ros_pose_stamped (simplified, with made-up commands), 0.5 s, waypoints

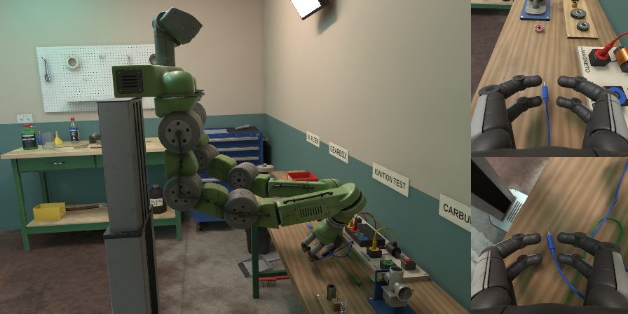R 481 -128 31, -25 46 -85, 88 48 0, 22, tips 18 -19 131, 18 19 131, -18 19 131, -18 -19 131. L 553 151 51, 1 77 -64, 100 -1 0, 21, tips 18 19 131, 18 -19 131, -18 -19 131, -18 19 131. Base. Camera 147 -1241 585, 8 98 -20, 100 -8 -3
right_pose: {position: {x: 0.4808, y: -0.1275, z: 0.0310}, orientation: {x: -0.492, y: -0.827, z: -0.138, w: 0.233}}
right_gripper: {position: 0.0218}
right_thumb: {thumb_x: 0.0184, thumb_y: -0.0189, thumb_z: 0.1306}
right_index: {index_x: 0.0184, index_y: 0.0189, index_z: 0.1308}
right_middle: {middle_x: -0.0184, middle_y: 0.0189, middle_z: 0.1307}
right_ring: {ring_x: -0.0184, ring_y: -0.0193, ring_z: 0.1307}
left_pose: {position: {x: 0.5525, y: 0.1511, z: 0.0513}, orientation: {x: -0.642, y: -0.639, z: -0.302, w: 0.299}}
left_gripper: {position: 0.0212}
left_thumb: {thumb_x: 0.0184, thumb_y: 0.0187, thumb_z: 0.1308}
left_index: {index_x: 0.0184, index_y: -0.0186, index_z: 0.1306}
left_middle: {middle_x: -0.0184, middle_y: -0.0189, middle_z: 0.1307}
left_ring: {ring_x: -0.0184, ring_y: 0.0190, ring_z: 0.1309}
base: {forward: 0.0000, left: 0.0000, turn_left: 0.000}

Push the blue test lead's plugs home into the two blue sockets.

right_pose: {position: {x: 0.4814, y: -0.1272, z: 0.0468}, orientation: {x: -0.492, y: -0.827, z: -0.137, w: 0.233}}
right_gripper: {position: 0.0223}
right_thumb: {thumb_x: 0.0184, thumb_y: -0.0188, thumb_z: 0.1306}
right_index: {index_x: 0.0184, index_y: 0.0192, index_z: 0.1309}
right_middle: {middle_x: -0.0184, middle_y: 0.0188, middle_z: 0.1308}
right_ring: {ring_x: -0.0184, ring_y: -0.0203, ring_z: 0.1311}
left_pose: {position: {x: 0.5525, y: 0.1510, z: 0.0513}, orientation: {x: -0.642, y: -0.639, z: -0.302, w: 0.299}}
left_gripper: {position: 0.0214}
left_thumb: {thumb_x: 0.0184, thumb_y: 0.0194, thumb_z: 0.1316}
left_index: {index_x: 0.0184, index_y: -0.0188, index_z: 0.1308}
left_middle: {middle_x: -0.0184, middle_y: -0.0190, middle_z: 0.1310}
left_ring: {ring_x: -0.0184, ring_y: 0.0189, ring_z: 0.1309}
